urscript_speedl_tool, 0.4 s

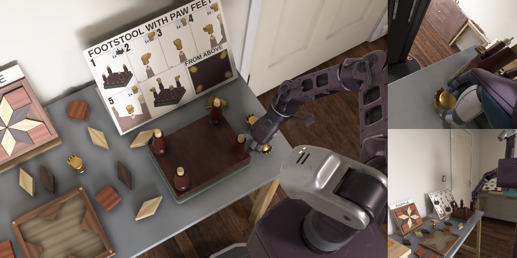R 191 1271 533, 0 100 0, -74 0 -67, 30, tips 13 16 104, 20 59 106, 5 59 105, -8 34 56, -18 33 50. Base. Camera 1314, -1 91 42, 100 1 0

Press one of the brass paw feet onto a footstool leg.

speedl(in_tool([0.000, -0.001, -0.011, 0.00, 0.00, -0.02]), a=5)
rq_move(216)
set_thumb([0.005, 0.051, -0.011])
set_index([-0.002, -0.021, -0.006])
set_middle([0.000, -0.013, -0.005])
set_ring([-0.001, 0.000, -0.005])
set_little([0.001, 0.000, -0.003])
set_base([0.000, 0.000, 0.000])
